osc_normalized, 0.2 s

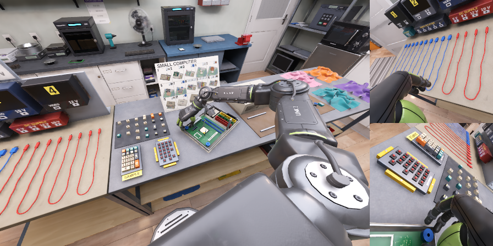R 483 -257 37, 0 0 -100, 22 98 0, 27, tips 13 25 124, 24 69 126, 2 65 124, -10 42 59, -22 40 54. L 349 469 220, 0 0 -100, -82 -57 0, 96, tips 15 12 123, 21 -106 124, 4 -106 125, -13 -107 122, -28 -104 102. Base. Head -28 48. Camera 92 -37 571, 59 -32 -74, -47 -88 0

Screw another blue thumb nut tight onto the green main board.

[0.000, -0.001, 0.002, 0.000, 0.000, 0.000, 0.42, 0.005, 0.006, 0.002, -0.002, -0.006, -0.001, 0.013, -0.020, 0.000, 0.000, -0.001, 0.011, 0.003, -0.005, 0.011, 0.001, 0.003, -0.002, 0.000, 0.000, 0.000, -1.00, 0.000, 0.000, 0.000, 0.000, 0.000, 0.000, 0.000, 0.000, 0.000, 0.000, 0.000, 0.000, 0.000, 0.000, 0.000, 0.000, 0.000, 0.000, 0.000, 0.000]
